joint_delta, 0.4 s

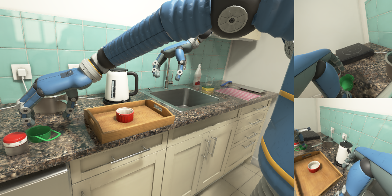R joints 164 38 -4 128 -131 -13 120, 613 -376 219, 10 34 -94, 97 -26 2, 106, tips 26 9 198, 37 141 200, 7 141 200, -22 142 194. L joints 98 -12 34 36 87 55 -66, 1015 61 101, 35 -3 -94, -66 -72 -22, 91, tips 27 -17 198, 37 -134 200, 7 -133 200, -22 -135 194. Torso joints 343. Camera 560 548 380, 16 -93 -32, -98 -19 7

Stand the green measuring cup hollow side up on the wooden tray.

R502477486497513518496501t500500500i500500500m500501500r500500500 L499500501497501500498501t500500500i500500500m500500500r500500500
